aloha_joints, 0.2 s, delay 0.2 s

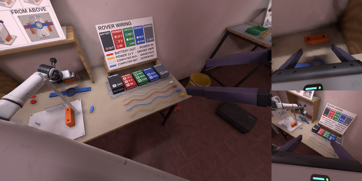R joints 50 54 -19 135 -87 77 2, 396 -98 414, 37 72 -59, 90 -42 5, 128. L joints 14 54 -8 70 -143 55 31, 519 652 49, 45 34 -83, 59 -80 0, 128. Torso joints 370. Base. Head 16 52. Camera 143 21 612, 60 17 -78, 28 -96 0
[0.241, 0.939, -0.142, 1.221, -2.492, 0.959, 0.542, 1.00, 0.869, 0.948, -0.339, 2.354, -1.510, 1.341, 0.034, 1.00, 0.370, 0.000, 0.000, 0.000, 0.281, 0.901]

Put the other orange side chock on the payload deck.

[0.327, 0.897, -0.178, 1.110, -2.502, 0.931, 0.492, 1.00, 0.867, 0.948, -0.338, 2.353, -1.509, 1.340, 0.031, 1.00, 0.370, 0.000, 0.000, 0.000, 0.281, 0.901]
